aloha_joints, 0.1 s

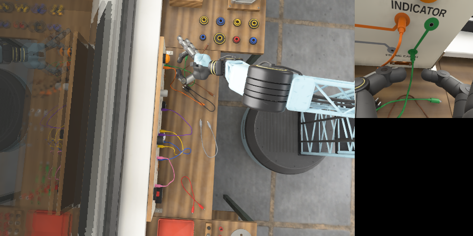R joints 2 78 -21 105 -9 -60 105, 792 -245 109, 83 -16 -54, -10 -99 13, 25, tips 0 -25 158, 30 123 159, 0 23 160, -30 125 157. Torso joints 806. Base. Camera 793 118 1467, 0 -9 -100, -100 -3 1
[0.040, 1.360, -0.370, 1.831, -0.160, -1.050, 1.839, 0.16, 0.000, -0.025, 0.158, 0.030, 0.123, 0.159, 0.000, 0.023, 0.160, -0.030, 0.125, 0.157, 0.806, 0.000, 0.000, 0.000]

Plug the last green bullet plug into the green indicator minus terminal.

[0.037, 1.356, -0.371, 1.833, -0.162, -1.037, 1.839, 0.17, 0.000, -0.025, 0.158, 0.030, 0.125, 0.157, 0.000, 0.024, 0.160, -0.030, 0.124, 0.157, 0.806, 0.000, 0.000, 0.000]
